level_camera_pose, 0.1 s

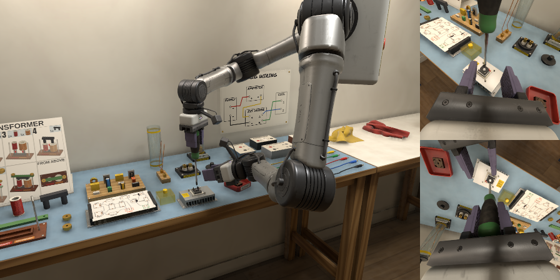R -59 356 1023, 1 100 0, -51 0 -86, 29. L -5 462 1004, -81 32 49, 54 8 84, 47. Base. Camera 1398, -1 32 95, 100 2 0
R485589506501600500449500414029 L499616501419532549554508584047 B500500500

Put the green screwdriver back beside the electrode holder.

R485584509506600500426505433000 L499610505409514539541509591047
